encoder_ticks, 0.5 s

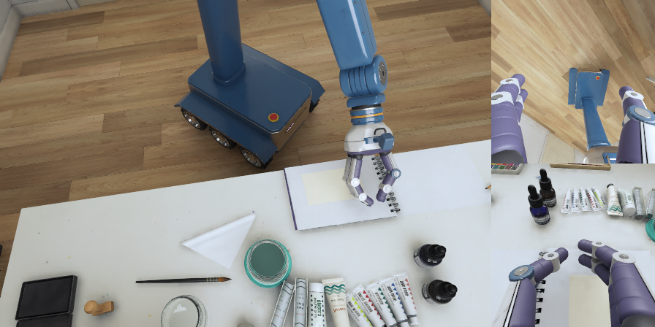R joints 103 13 68 64 31 44, 736 -461 60, 56 -57 -61, -67 -74 8, 13, tips 0 -16 145, 12 15 147, -12 15 146. L joints 161 0 84 0 -76 90, 547 225 419, 0 0 -100, 0 -100 0, 126, tips 0 75 145, 12 -74 147, -12 -74 147. Torso joints 701. Camera 719 -776 661, -35 33 -88, 79 61 -8
3222,2193,2821,2772,2400,2546,13,0,-16,145,12,15,147,-12,15,146,3877,2048,3006,2048,1189,3072,126,0,75,145,12,-74,147,-12,-74,147,701

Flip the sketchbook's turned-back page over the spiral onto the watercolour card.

3074,2208,2556,2975,2325,2323,14,0,-16,145,12,15,147,-12,15,146,3876,2048,3006,2048,1188,3072,126,0,75,145,12,-74,147,-12,-74,147,701
